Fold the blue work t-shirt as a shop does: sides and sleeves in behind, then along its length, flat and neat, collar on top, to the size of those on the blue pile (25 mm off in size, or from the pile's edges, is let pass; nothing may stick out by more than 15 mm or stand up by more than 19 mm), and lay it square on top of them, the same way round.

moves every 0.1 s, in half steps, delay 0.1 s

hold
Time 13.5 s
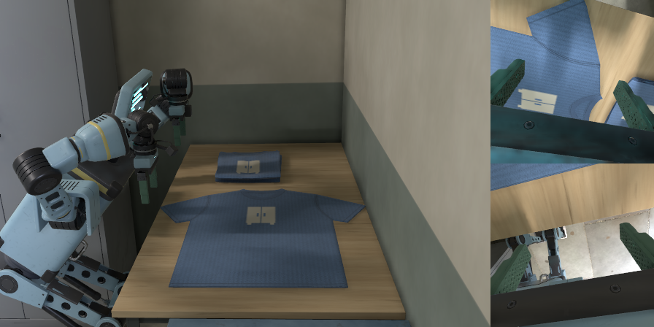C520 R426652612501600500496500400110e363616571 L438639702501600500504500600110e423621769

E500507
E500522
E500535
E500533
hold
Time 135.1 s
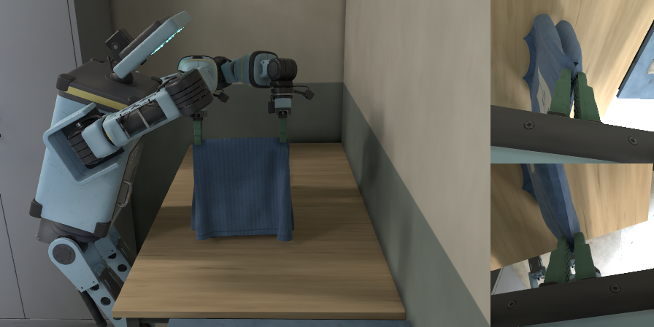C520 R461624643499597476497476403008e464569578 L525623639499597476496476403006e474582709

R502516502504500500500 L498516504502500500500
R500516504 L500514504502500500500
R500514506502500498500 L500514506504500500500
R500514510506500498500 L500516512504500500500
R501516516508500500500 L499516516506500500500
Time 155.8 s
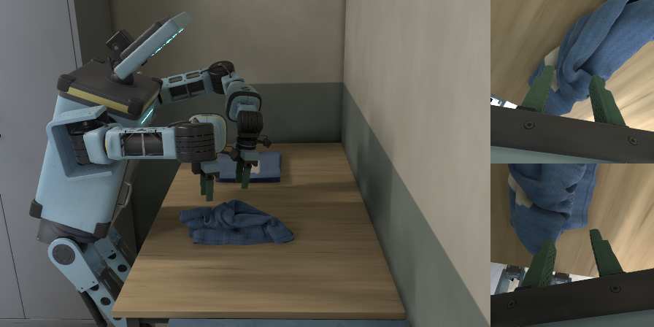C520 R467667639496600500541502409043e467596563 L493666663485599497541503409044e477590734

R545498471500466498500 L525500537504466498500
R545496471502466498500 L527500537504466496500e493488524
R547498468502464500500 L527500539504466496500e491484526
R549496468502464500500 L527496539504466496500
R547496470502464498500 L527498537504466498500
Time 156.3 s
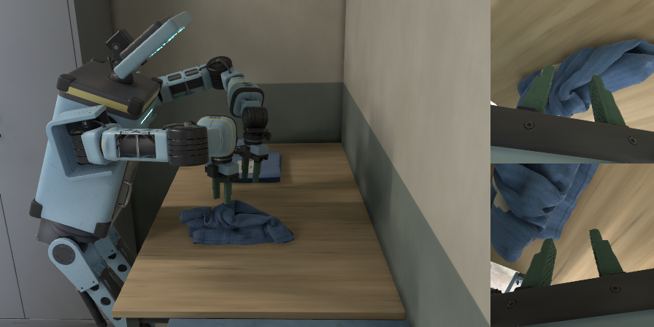C520 R479666630497600500568502427043e463596556 L500666674490599496568504427044e475587741

R547496470500464498500 L527500539504464498500
R545498471500466498500 L527500539504466496500
R543498471502466498500 L527498537504468496500e491486518
R543498471502466498500 L525498535504468496500
R541498473500470498500e496496494 L523498533504468496500
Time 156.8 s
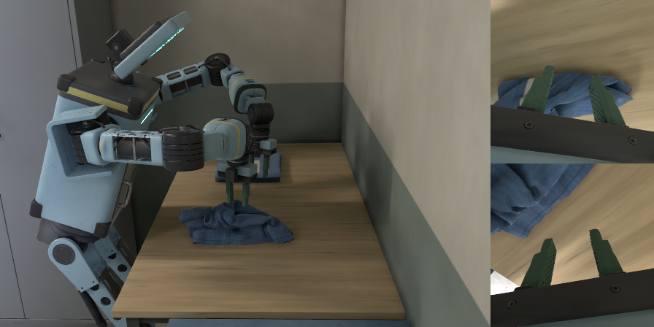C520 R492666622498600500588501453043e461598552 L507665684494600497588504452044e473585747

R539498475500472498500e496496494 L523500533502470498500
R537498477502472498500e498498498 L521498531502474498500
R535498477502474500500e498502496 L519498529504476498500
R531498479500476500500 L517500525504478498500
R527498481500478498500 L517500523502478498500
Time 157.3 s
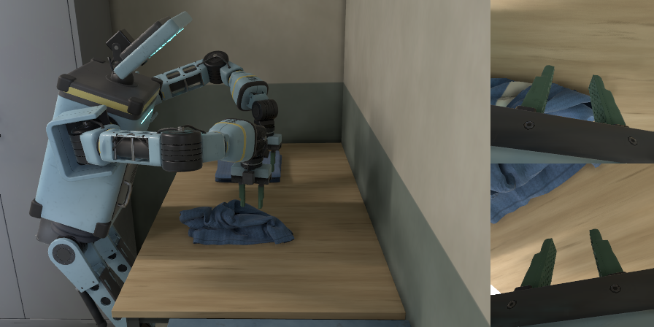C520 R502665615499600500597501477043e460598551 L513665692498600499597502476044e472583751

R524498485500482498500 L515498520502482498500
R522500487500484500500 L513500518502484498500
R518500489500488500500 L510500514502488498500
R514498492500490498500 L508500512500490498500
R508498494500494498500 L504500508500494500500
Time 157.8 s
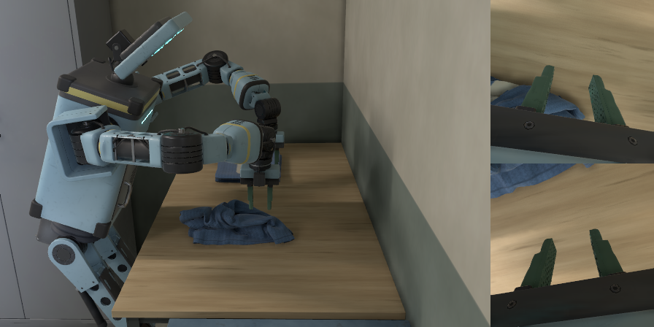C520 R508665611499600500600501492043e460599551 L516665697500600500600500492044e471583753

R504500498502496500500 L502500504500496500500
R502500498
R502500498500500500500 L500500500
hold
R500500502
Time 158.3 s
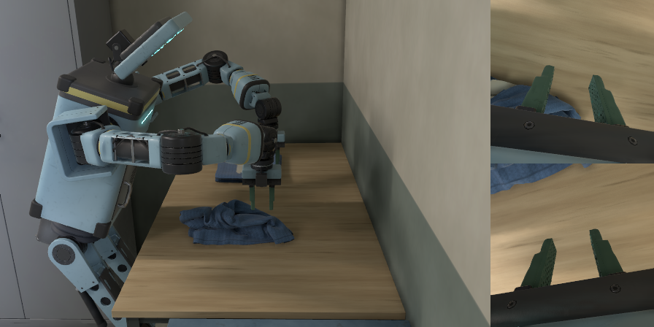C520 R509665611500600501600500495043e460599550 L517665698500600500600500494044e471584754

hold
hold
R502506504
R504514510
R509524518
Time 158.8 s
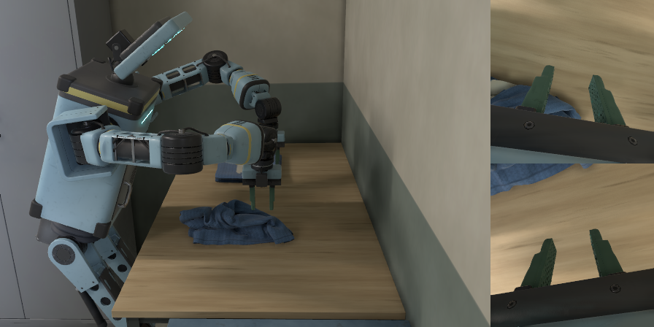C520 R509666611500600501600500495043e460599551 L517665698500600500600500494044e471584754

R513534524
R517544529
R519550533498500500497e523520539
R519552535500500500497e521520541
R519548535500500498500
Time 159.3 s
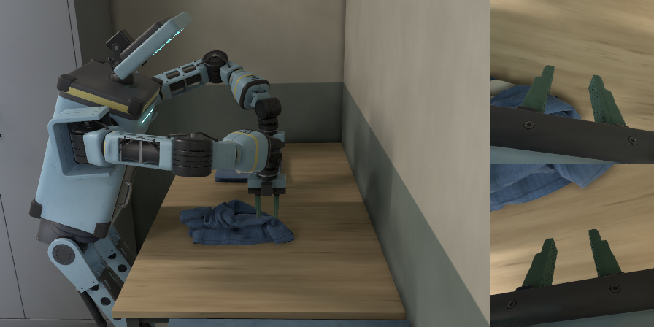C520 R513677619499600500600501495040e465604558 L517665698500600500600500494044e471583754

R517546531
R513540528
R511526520
R506516512
R504508504
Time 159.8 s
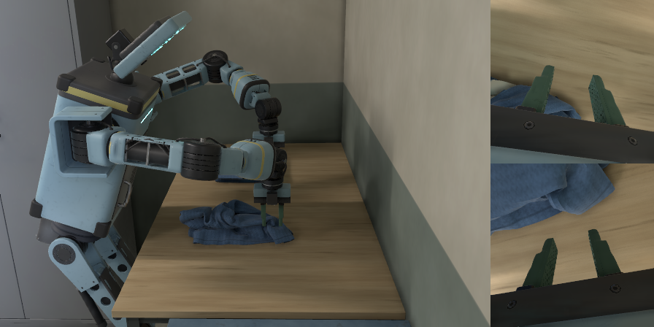C520 R516687626500600500600500495040e469610567 L517665698500600500600500494044e471583754

hold
R500500500
hold
R500502500
R504508502
R510514506
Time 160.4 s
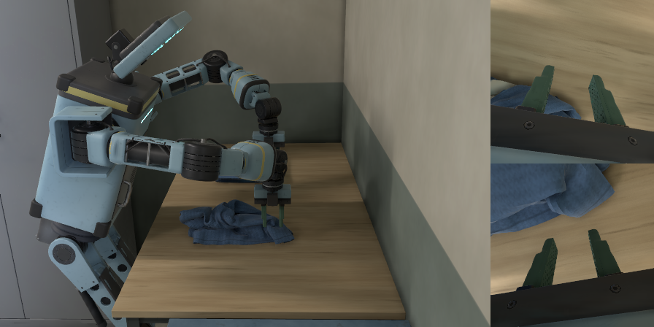C520 R517688627500600500600500495040e469611568 L517665698500600500600500494044e471583754

R518526511
R527536515500500500503
R529540517
R527538517
R520530513
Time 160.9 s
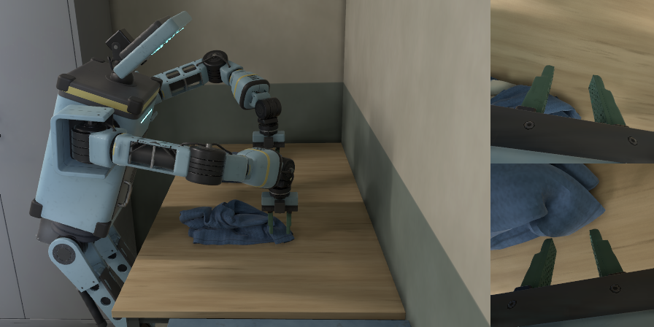C520 R523696630500600500600500495043e471616575 L517665698500600500600500494044e471583754

R514520508
hold
R502502502
hold
hold
hold
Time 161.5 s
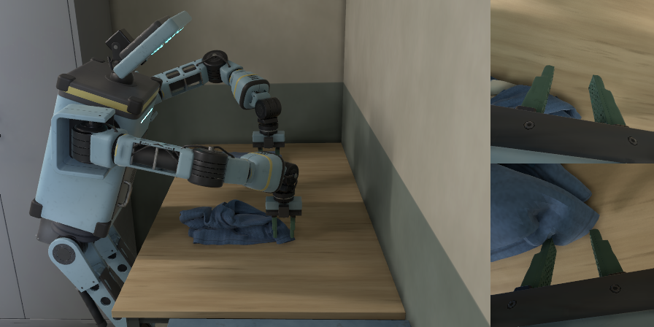C520 R525700632500600500600500495043e472620580 L517665698500600500600500494044e471583754

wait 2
R500502500
R500506500
R500508500
R500508500
R500506500
R500506500
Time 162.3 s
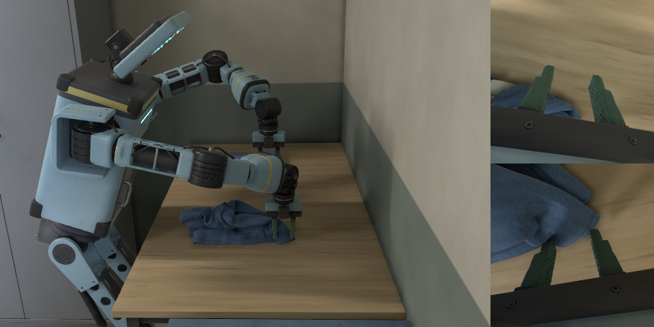C520 R525701632500600500600500495043e472621581 L517665698500600500600500494044e471583754

R500508500498500500497
R500508500498500500496
R500506500
R500506498500500500503
R500508500
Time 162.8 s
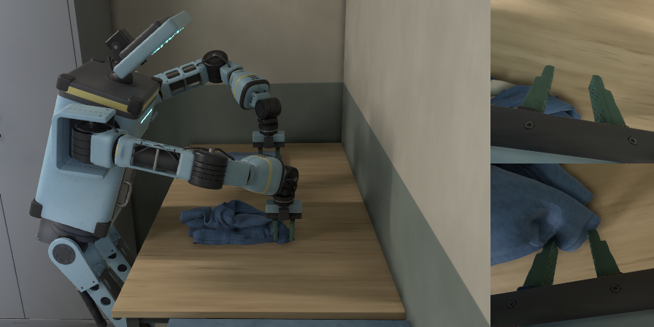C520 R525703632500600499600500495039e472622581 L517665698500600500600500494044e471583754

R500508500
R500506500
R500506500
R500506500
R500506500
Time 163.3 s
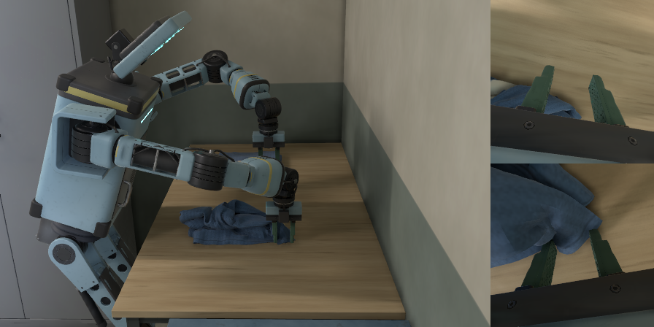C520 R525704632500600500600500495042e472623582 L517665698500600500600500494044e471583754

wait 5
R500508500500500500495
hold
R500506500
hold
R498506500500500500495
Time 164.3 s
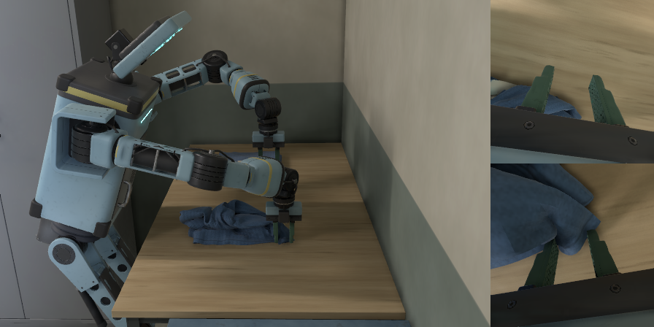C520 R525704632500600500600500495037e472623582 L517665698500600500600500494044e471583754

hold
hold
hold
R500508498500500500495
hold
hold
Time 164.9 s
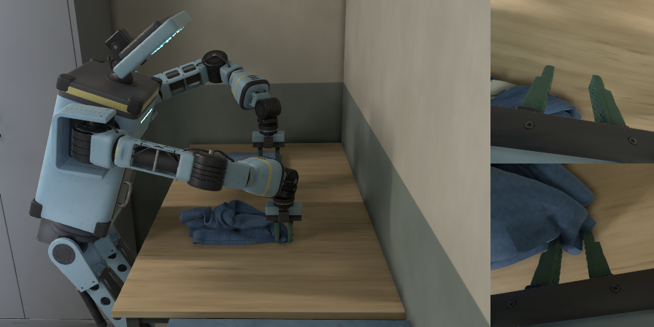C520 R525704632500600500600500495027e472623582 L517665698500600500600500494044e471583754

R498506500
R498506500500500500494
R500508498
hold
R500506498
R500506498498500500495
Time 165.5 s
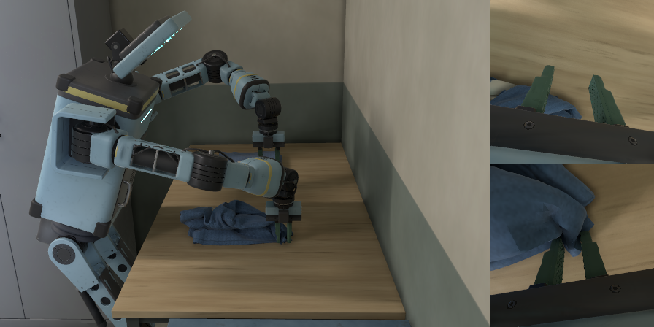C520 R525704632500600501600500495022e472623581 L517665698500600500600500494044e471583754

R500508498
hold
hold
R498506498500500500495
hold
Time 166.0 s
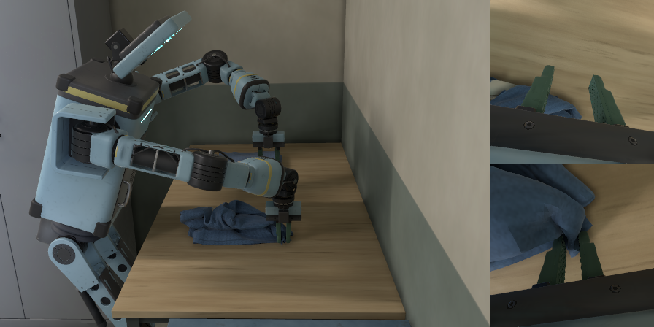C520 R525704632500600500600500495013e472623581 L517665698500600500600500494044e471583754

R500508500
hold
R500508498500502502494
R500508498500500502494
R498506498498500500500
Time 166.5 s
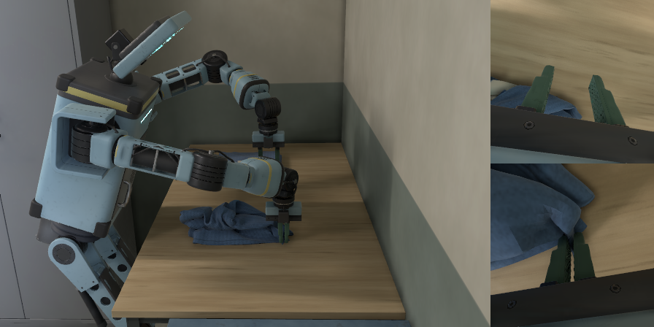C520 R525704632500600501600500494006e472623581 L517665698500600500600500494044e471583754

R498508498
hold
R498508500500500502490
hold
hold
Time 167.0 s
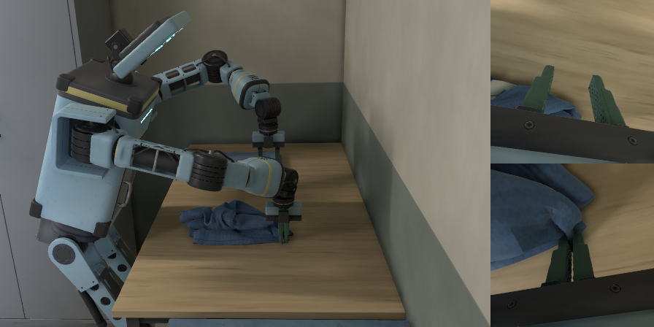C520 R525704632500600500600500495005e472623581 L517665698500600500600500494044e471583754

hold
R498506498
hold
hold
R498508500
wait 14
R500494494
R498488488
R498484486
R498480486
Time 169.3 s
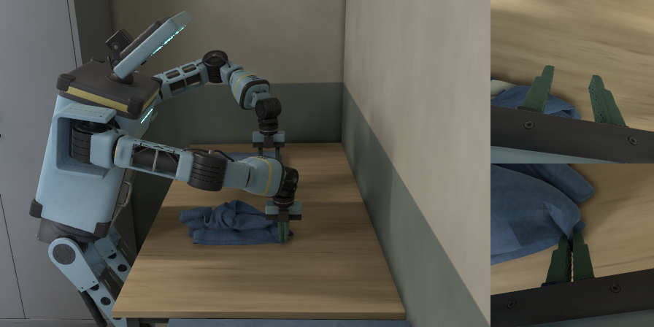C520 R525703630500600500600500495005e472622580 L517665698500600500600500494044e471583754

R500476488
R500480486
R500488488
R500494488
R497492482
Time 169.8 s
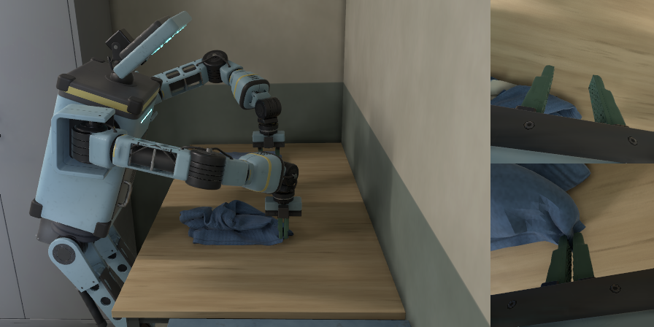C520 R524698627500600500600500495005e471619576 L517665698500600500600500494044e471583754

R497490472
R497488462
R495486454
R494482448e485482456
R494480442e483480455
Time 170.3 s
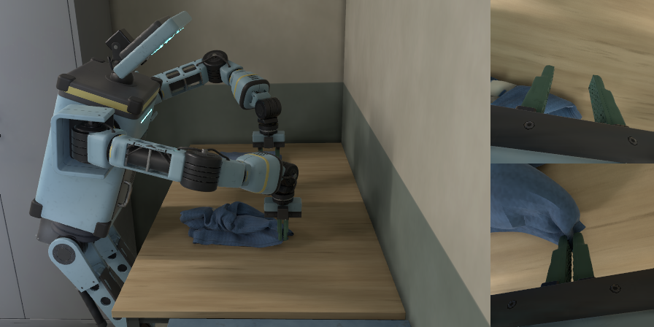C520 R524695617500600500600500495005e469617568 L517665698500600500600500494044e471583754

R494478436e478482451
R494478430e474484449
R494476426e472484449
R494472424e470482449
R493474422e468484451
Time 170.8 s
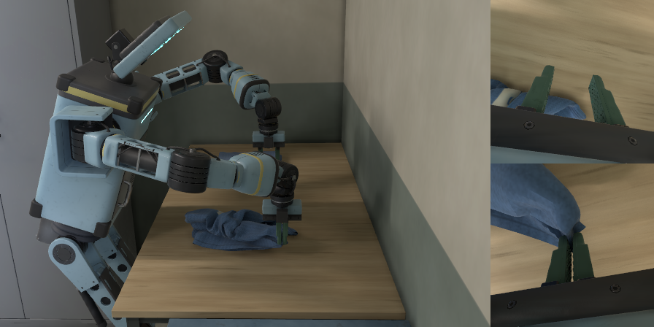C520 R522688599500600500600500495005e463612555 L517665698500600500600500494044e471583754

R494474424e469486455
R494474426e469486459
R494476428500500500500e469488463
R494476432e471488467
R494478438e473490471
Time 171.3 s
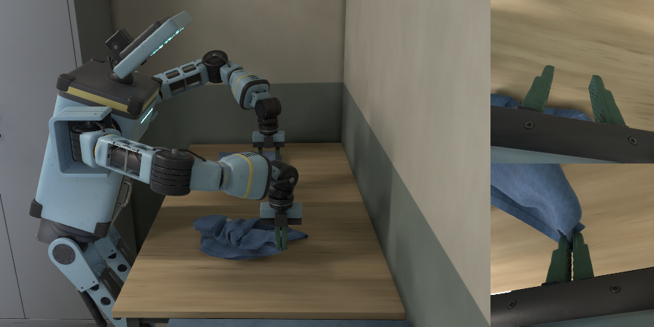C520 R520681578500600500600500495005e454609543 L517665698500600500600500494044e471583754

R494484444e477492477
R498484452
R499486460
R497490468
R497492478
